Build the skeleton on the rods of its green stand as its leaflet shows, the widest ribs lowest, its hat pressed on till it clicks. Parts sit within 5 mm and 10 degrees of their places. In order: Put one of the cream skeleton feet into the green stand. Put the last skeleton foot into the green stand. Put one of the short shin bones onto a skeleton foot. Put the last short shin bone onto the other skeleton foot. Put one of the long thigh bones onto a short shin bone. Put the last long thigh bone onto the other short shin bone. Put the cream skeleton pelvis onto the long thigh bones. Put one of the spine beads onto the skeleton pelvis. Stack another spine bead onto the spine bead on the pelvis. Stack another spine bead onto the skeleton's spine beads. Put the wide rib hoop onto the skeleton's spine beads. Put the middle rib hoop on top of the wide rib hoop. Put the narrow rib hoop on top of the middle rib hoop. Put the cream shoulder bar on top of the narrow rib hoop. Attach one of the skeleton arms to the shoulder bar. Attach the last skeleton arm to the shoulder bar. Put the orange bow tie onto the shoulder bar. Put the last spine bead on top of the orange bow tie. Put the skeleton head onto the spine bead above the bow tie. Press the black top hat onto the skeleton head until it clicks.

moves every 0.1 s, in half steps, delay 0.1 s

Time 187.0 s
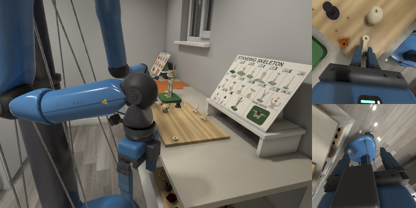C521 R489588338500600500451500413094e412541354 L496606534537589473430507428018e452541475

L507480533530560497500
L507480533528562499500
L509478533528562499500
L509478533528560501500
L511476535526562501500
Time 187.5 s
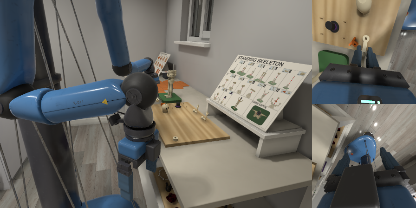C521 R489588338499600500451500413094e412541354 L498600544525595481404522482018e455540480

L511476533524562504500
L513474533524562504500
L513472533522564504500
L515470533523564506500
L515468533521562508500
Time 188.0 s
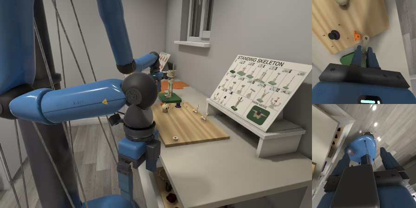C521 R489588338499600500451500413094e412541354 L502593553514599492412516544018e459538485

L515466531521564510500
L515464531519564510500
L517464531519564510500
L519462530517564512500
L519462528518564516500
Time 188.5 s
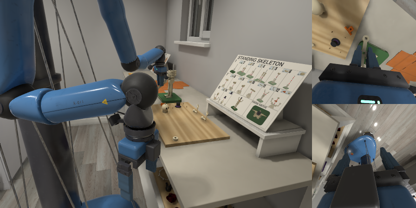C521 R489588338499600500451500413094e412541354 L506584562505600506453497588018e464535489

L521458528516562517500
L521456528516562517500
L521456526516562519500
L522454524514562521500
L522452524512562523500
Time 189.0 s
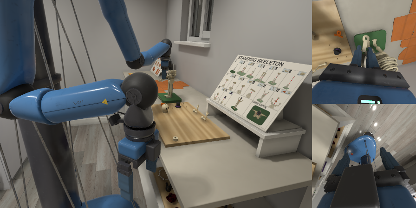C521 R489588338499600500451500413094e412541354 L512572570497598521513479597018e470533493

L522450524512562525500
L524450522513562527500
L524448520511560527500
L522450518510554525500
L522454518508550525500
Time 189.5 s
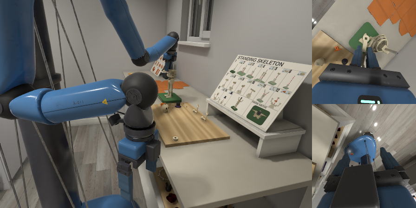C521 R489588338499600500451500413094e412541354 L518559576491593536569480569018e477529495

L522460520508546525500
L520462522506540522500
L518470524506532518500
L517478527506526516500
L512488525503516510500
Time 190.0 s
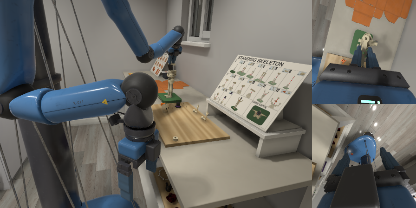C521 R489588338499600500451500413094e412541354 L524548582488588546594495534018e482525498

L508494521500508504500
L503498514500504502500
L501500508
L500500502
hold
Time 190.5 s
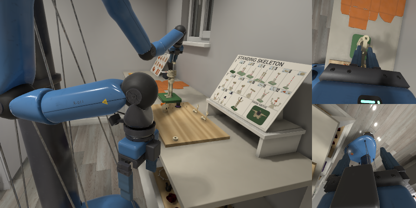C521 R489588338499600500451500413094e412541354 L526546587488587548597499526018e484522501

hold
L500500500
L500500502
L503500508
L504498518
L506498525
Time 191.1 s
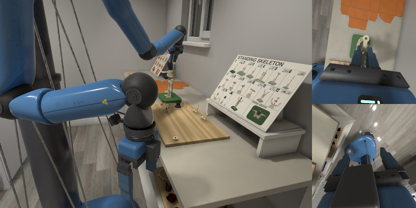C521 R489588338499600500451500413094e412541354 L527546587488587549597499526018e485522502

L509498529
L508502525
L506506518
L503510508
L500510502
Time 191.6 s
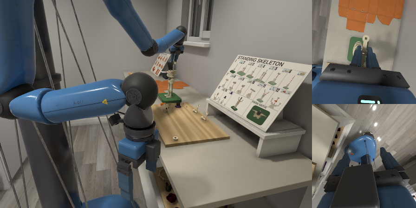C521 R489588338499600500451500413094e412541354 L529547594488587548597499526018e487517506

L500510500
L500506500
hold
L500502500
hold
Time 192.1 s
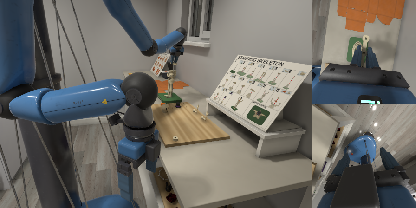C521 R489588338499600500451500413094e412541354 L529549594488587549597499526018e487517506

hold
L500508498
L500518498
L500532500
L500542500
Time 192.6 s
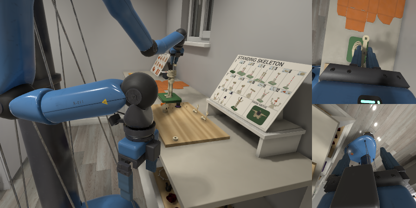C521 R489588338500600500451500413094e412541354 L529551594488587549597499526018e486518505

L500538500
L500528500
L500518500
L500508500500500500511
L500502500
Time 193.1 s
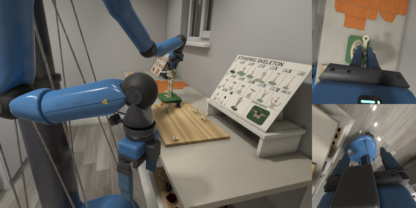C521 R489588338499600500451500413094e412541354 L529560594488587549597499526018e486519505

hold
hold
hold
hold
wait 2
L501492494
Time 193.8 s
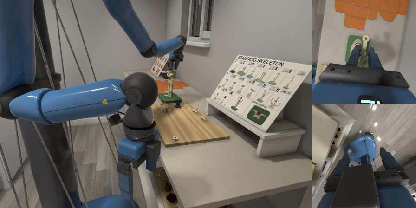C521 R489588338499600500451500413094e412541354 L529561594488587548597499526029e486519505

L503482490
L504464482
L509454469498500498504
L521478444495496494500
L531510423495492490500
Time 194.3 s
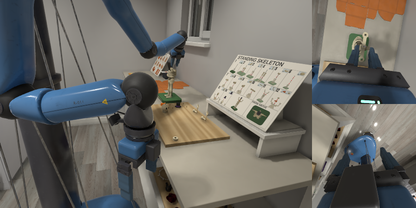C521 R489588338499600500451500413094e412541354 L531553588489587548596498526029e486520503

L538534412493494493500
L540548410491498495500
L538556410490504497500
L536556410490508501500
L534556410490514503500
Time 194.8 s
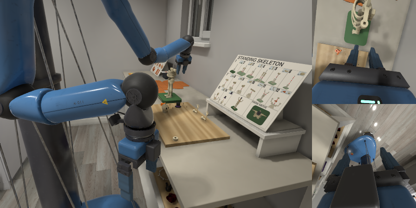C521 R489588338499600500451500413094e412541354 L541564564492591541596495528033e485527491

L532558411492516503500
L532558411492514503500
L534558410492510503500
L536556412492504501500
L536556412492498501500
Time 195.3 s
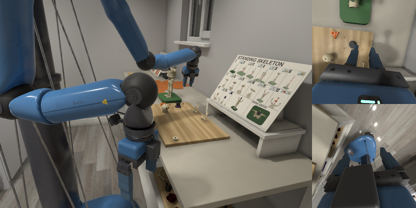C521 R489588338499600500451500413094e412541354 L550580539494593535599500517033e484532480

L536554418494492499500
L535552426496490496500
L528548441496490496500
L518544458496492498500
L508534477498494498500
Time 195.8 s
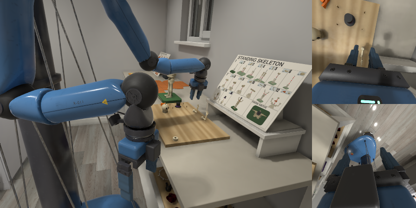C521 R489588338499600500451500413094e412541354 L559595519493595530597500524033e488531473

L503524490
L500514498
L500506502
L500502502
hold
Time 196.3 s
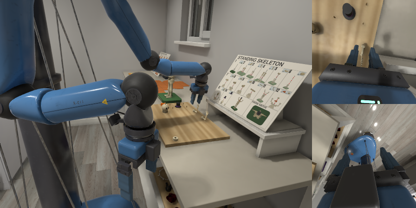C521 R489588338499600500451500413094e412541354 L559600517493595530597499526033e490531473

L500500500
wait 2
L498506500
L498514502498500500500
L499528506
L499540508498502500500
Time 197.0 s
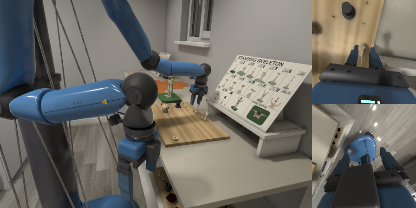C521 R489588338500600500451500413094e412541354 L559603518493595529597499526033e490530473

L497544510
L497538510
L497530508
L499520506
L498510504
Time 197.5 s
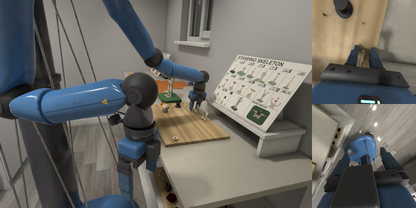C521 R489588338499600500451500413094e412541354 L559613520493596528597500525033e494528476

L498506502
hold
hold
L500500500500500500466
hold
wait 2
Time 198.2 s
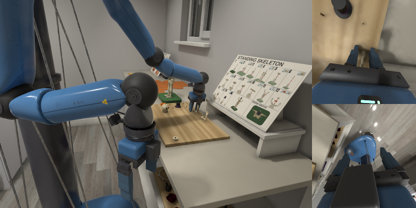C521 R489588338499600500451500413094e412541354 L559614521493596528597500525033e495527476

hold
hold
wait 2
L500494498
L500486498
L500476498
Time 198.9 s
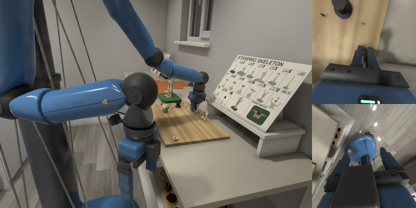C521 R489588338499600500451500413094e412541354 L559613521493596528597500525016e494527476

L500466500
L499454512
L495446529498498500500
L491442549
L488440565498498502500
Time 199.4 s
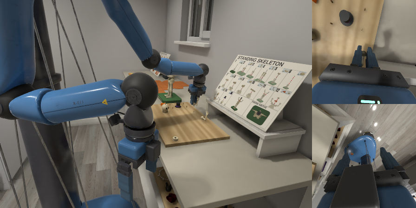C521 R489588338499600500451500413094e412541354 L558602525493596527597499526016e491529476

L483436574496498502500
L477436577
L473434577498500502500
L469434573496498502500
L465434572
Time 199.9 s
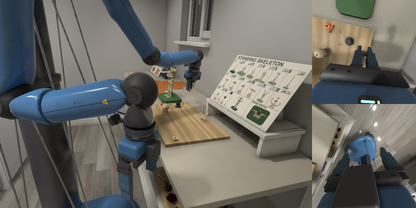C521 R489588338499600500451500413094e412541354 L552584545491597525596502527016e491526485

L461436570498500500500
L456436567498500500500
L452436565498500500500
L450436561498500500500
L449438557498500500500
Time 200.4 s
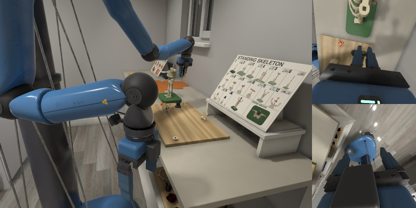C521 R489588338499600500451500413094e412541354 L540566564492597522596502527016e489523496

L453446555498500500500
L461458554498502500500
L475472551
L488486543500500500500
L497494530
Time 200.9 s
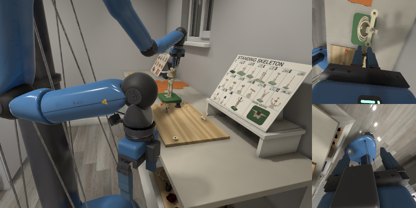C521 R489588338500600500451500413094e412541354 L530555579492598520596503526016e486518506

L500498518
L501500510
hold
L500498502
L500500500
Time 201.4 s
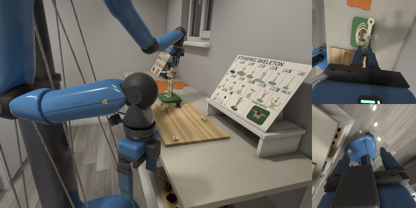C521 R489588338499600500451500413094e412541354 L530554583492598521596502526016e487515509

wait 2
L502498504498500500500
L505498510496500500500
L505502510496500500500
L503506506496500500500
L500510504
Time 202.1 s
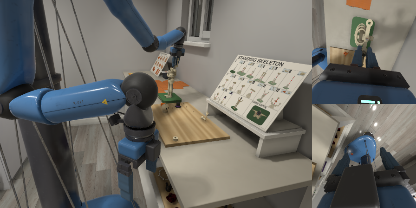C521 R489588338499600500451500413094e412541354 L531555584492598518596503526016e488512511

L500510502
L500512500
L500512498
L500508498
L500504500
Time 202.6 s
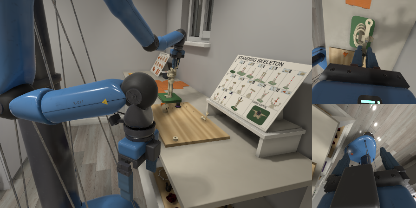C521 R489588338499600500451500413094e412541354 L531558585492598517596504526016e488512512

hold
hold
L500500500
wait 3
L498502500500500500511
hold
hold
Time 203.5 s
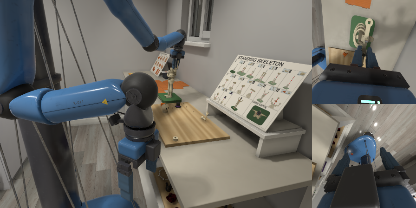C521 R489588338499600500451500413094e412541354 L532559585492598517596504526016e488512512

hold
hold
hold
L502490498
L502478496
L503460494
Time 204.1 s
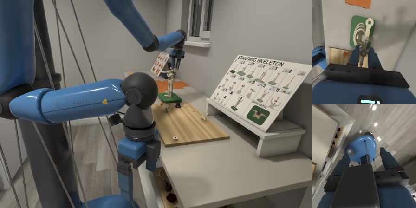C521 R489588338499600500451500413094e412541354 L532558584492598517596504526027e488512511

L507442489500502498500
L519428484501502490500
L532424479502502482506
L547436465500502476500
L557460446496504476500
